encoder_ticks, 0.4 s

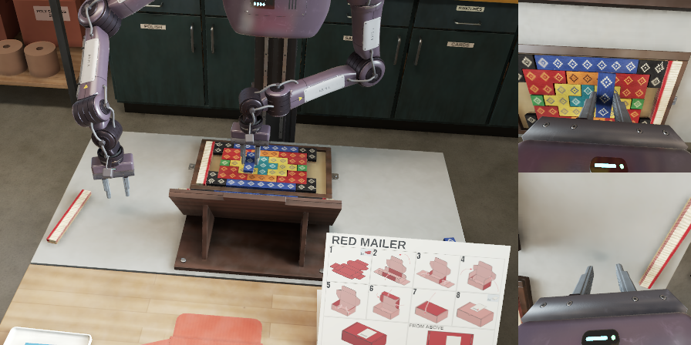R joints 13 60 -40 80 -60 -24 72, 377 -421 52, 1 1 -100, 26 -97 0, 41. L joints -5 11 -61 98 -20 -85 78, 206 -56 65, 0 0 -100, -5 -100 0, 29. Torso joints 930. Base. Camera 1594 49 1204, -76 -4 -65, -8 100 2
2198,2733,1596,2958,1361,1774,2869,41,1996,2178,1357,3164,1824,1076,2939,29,930,0,0,2048

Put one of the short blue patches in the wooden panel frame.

2285,2690,1624,2720,1336,1816,2859,41,2063,2035,1220,3008,1907,1076,3009,24,930,0,0,2048
